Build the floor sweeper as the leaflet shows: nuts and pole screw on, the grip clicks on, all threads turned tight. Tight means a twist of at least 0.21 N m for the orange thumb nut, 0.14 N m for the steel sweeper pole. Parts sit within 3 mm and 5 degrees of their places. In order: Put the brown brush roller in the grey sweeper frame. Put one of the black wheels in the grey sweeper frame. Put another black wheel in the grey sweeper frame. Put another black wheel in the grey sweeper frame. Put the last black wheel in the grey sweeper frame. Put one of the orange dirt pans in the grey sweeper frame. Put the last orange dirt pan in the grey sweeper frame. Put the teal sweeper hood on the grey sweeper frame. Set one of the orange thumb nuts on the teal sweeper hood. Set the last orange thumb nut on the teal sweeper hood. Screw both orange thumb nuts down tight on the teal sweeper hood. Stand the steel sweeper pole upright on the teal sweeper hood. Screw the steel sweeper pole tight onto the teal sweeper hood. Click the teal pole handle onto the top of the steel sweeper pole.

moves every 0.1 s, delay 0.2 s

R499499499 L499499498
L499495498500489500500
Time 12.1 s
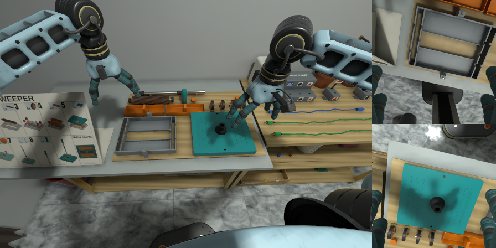C552 R551592325500600500403500474112t519434631i519566631m481566631r481434631e615548284 L445588345500600500597500526112t519566631i519434631m481434631r481566631e409543277

L499489498500471500500
L500482499500456500500
L500476499500448500500
L500471498501456500500
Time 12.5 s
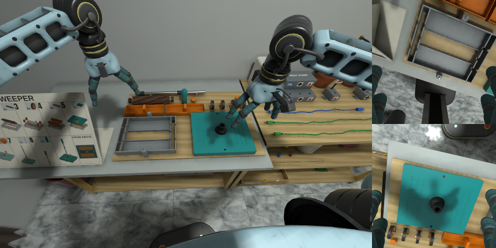C552 R551592325500600500403500474112t519434631i519566631m481566631r481434631e615548284 L444587345500600500593500538112t519566631i519434631m481434631r481566631e410542277

L499466498500470500500
L499471498500485500500
L499482498
hold
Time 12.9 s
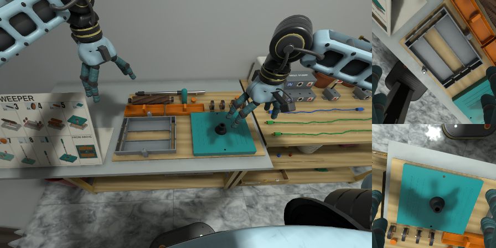C552 R551592325500600500403500474112t519434631i519566631m481566631r481434631e615548284 L444576345500600500559500581112t519566631i519434631m481434631r481566631e411538277

hold
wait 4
L499499497
hold
hold
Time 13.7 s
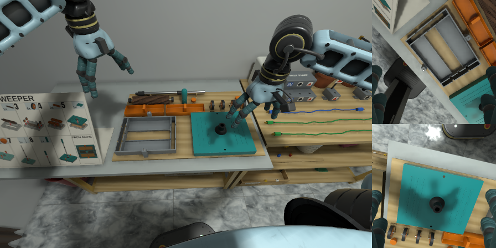C552 R551592325500600500403500474112t519434631i519566631m481566631r481434631e615548285 L444573345500600500557500582112t519566631i519434631m481434631r481566631e413536277

hold
hold
B503502500
B509508499
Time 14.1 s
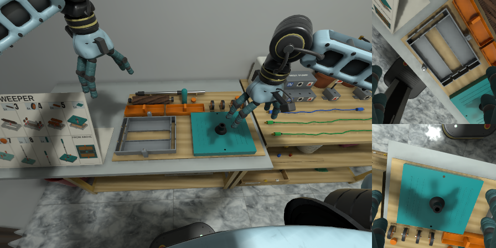C552 R551592325500600500403500474112t519434631i519566631m481566631r481434631e615548285 L444573345500600500557500582112t519566631i519434631m481434631r481566631e412536277

B518516499
R496500500 B528524498
B536531498
B542536497
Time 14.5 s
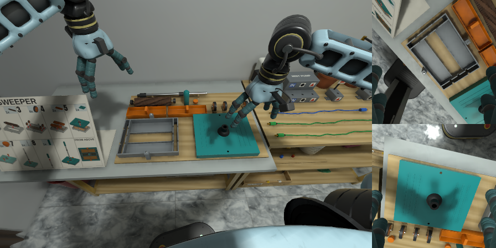C552 R550592326500600500403500474112t519434631i519566631m481566631r481434631e614548285 L443572345500600500557500582112t519566631i519434631m481434631r481566631e412536277

B545540497
B547542497
B548541497
B546539497
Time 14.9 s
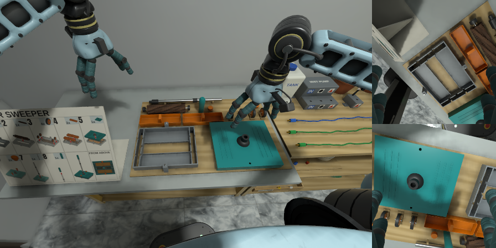C552 R551592325500600499403500474112t519434631i519566631m481566631r481434631e617548283 L444573345500600500557500582112t519566631i519434631m481434631r481566631e415536275

B542537497
B537533497
B531527498
B523519499
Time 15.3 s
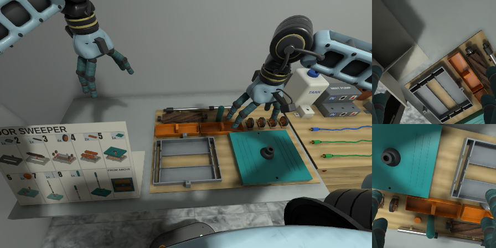C552 R551592325500600499403500474112t519434631i519566631m481566631r481434631e618548282 L445573345500600500557500582112t519566631i519434631m481434631r481566631e415536275

B513511499
hold
hold
hold
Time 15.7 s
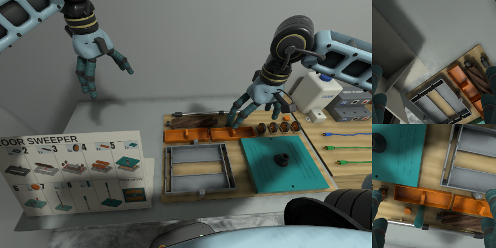C552 R552592324501600500403500474112t519434631i519566631m481566631r481434631e617548283 L445573344500600500557500582112t519566631i519434631m481434631r481566631e414536276

hold
hold
hold
hold
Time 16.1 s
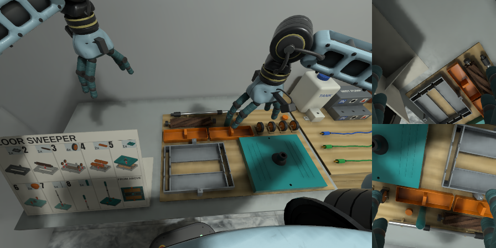C552 R551592325500600500403500474112t519434631i519566631m481566631r481434631e614548285 L444573345500600500557500582112t519566631i519434631m481434631r481566631e412536278

L500499497
hold
hold
hold
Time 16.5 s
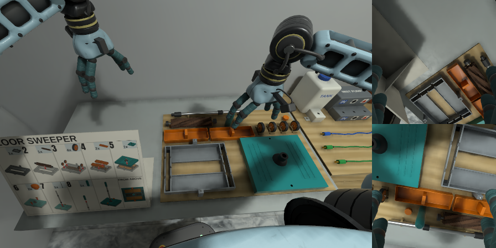C552 R551592325500600500403500474112t519434631i519566631m481566631r481434631e615548284 L444573345500600500557500582112t519566631i519434631m481434631r481566631e412536277

R490504508499488500500t500502500i500498500m500498500r500502500
R480509516498476500500t500512500i500488500m500488500r500512500
R470519526497467500500
R463528532496464501500t500511500i500489500m500489500r500511500
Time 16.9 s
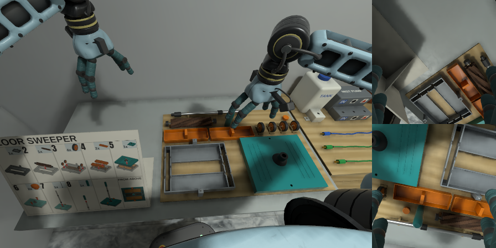C552 R549593327500600499405500467112t519435631i519565631m481565631r481435631e614548285 L444573345500600500557500582112t519566631i519434631m481434631r481566631e412536277

R458537538496464502500t500511499i500490499m500490499r500510499
R454542540497464502500t500511500i500489500m500489500r500511500
R453545541497464503500t500511500i500489500m500489500r500511500
R452546542498463503500t500505500i500490500m500490500r500510500
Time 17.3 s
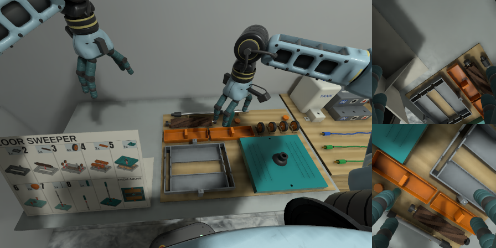C552 R537603338501600493427496432084t519451631i519551631m481551631r481449631e603548298 L444573345500600500557500582112t519566631i519434631m481434631r481566631e412536277

R453546541498463504500t500505500i500496500m500496500r500504500e438517531
R454545540498464504500i500496500m500496500r500504500
R459543536498464504500t500510499i500486499m500486499r500514499
R464540531498466505500t500501500i500498500m500498500r500502500
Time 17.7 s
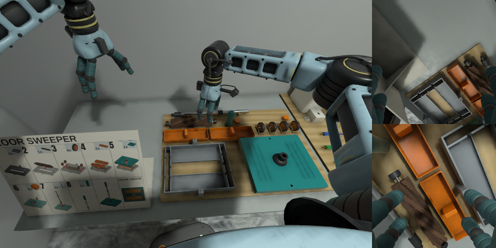C552 R521618353501599488463489408066t519459631i519541631m481541631r481459631e584553311 L444573345500600500557500582112t519566631i519434631m481434631r481566631e412536277

R472538524499472504500
R479534517500481503500
R488523509501490502500
hold
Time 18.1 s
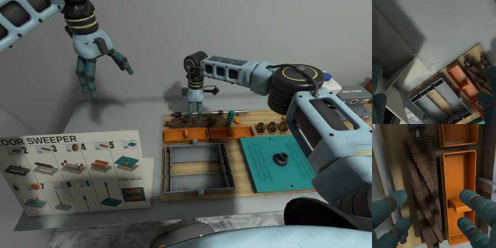C552 R510632363501599484500484401059t519462631i519537631m481537631r481463631e562561316 L444573344500600500557500582112t519566631i519434631m481434631r481566631e413536277

R499503501
hold
hold
hold
